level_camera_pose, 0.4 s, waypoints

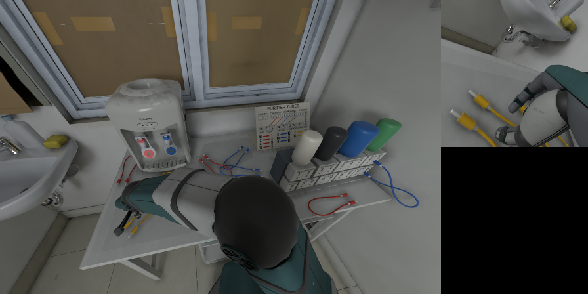R -337 577 256, 0 100 1, -89 0 45, 14, tips 15 26 124, 15 67 125, 6 44 74. Base. Camera 1397, 0 66 75, 100 0 0
R416644314500600501411500545014t500500500i500500500m500500500 B500500500

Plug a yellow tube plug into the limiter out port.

R410644309499600501409499542014i499500500
